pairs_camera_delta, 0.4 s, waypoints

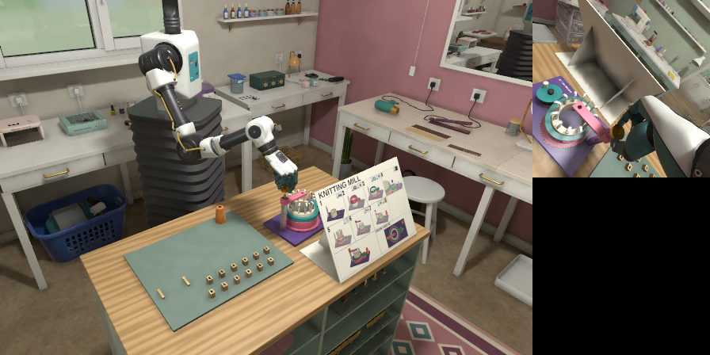R 65 36 1269, -3 86 50, 84 29 -45, 14, tips 15 26 124, 16 64 126, 6 45 63, -11 43 56, -22 42 51. Base. Camera 1672, 2 -86 -51

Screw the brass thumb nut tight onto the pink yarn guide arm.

position x=+0 y=+3 z=+2 rotation rx=+0.0 ry=-0.1 rz=-0.2 grip=-14 thumb thumb_x=+1 thumb_y=+11 thumb_z=-3 index index_x=+1 index_y=-12 index_z=-4 middle middle_x=+0 middle_y=-1 middle_z=+0 ring ring_x=+1 ring_y=+0 ring_z=+0 little little_x=+1 little_y=-1 little_z=+1 | base forward=+0 left=+0 turn_left=+0.0
